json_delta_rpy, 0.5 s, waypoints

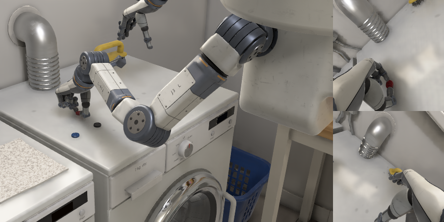R 524 -16 1026, 0 0 -100, 100 0 0, 96, tips 15 -12 123, 21 106 124, 4 106 125, -13 107 122, -28 104 102. L 537 209 854, 0 1 -100, -99 10 0, 10, tips 17 -27 107, 18 -59 108, 7 -45 65, -10 -42 58, -22 -41 52. Camera -364 964 1472, 54 -70 -46, -78 -63 4

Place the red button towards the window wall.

{"right": {"position": {"x": -0.1, "y": -0.1, "z": 0.0}}, "left": {"position": {"x": 1.6, "y": 1.5, "z": -11.4}, "rotation": {"roll": 0.3, "pitch": -0.5, "yaw": 0.5}, "grip": 0.12, "thumb": {"thumb_x": 0.0, "thumb_y": 2.0, "thumb_z": -0.1}, "index": {"index_x": 0.1, "index_y": -2.1, "index_z": -0.5}, "middle": {"middle_x": 0.0, "middle_y": -0.1, "middle_z": 0.0}, "ring": {"ring_x": -0.2, "ring_y": -0.2, "ring_z": -0.1}, "little": {"little_x": 0.3, "little_y": 0.0, "little_z": -0.2}}}
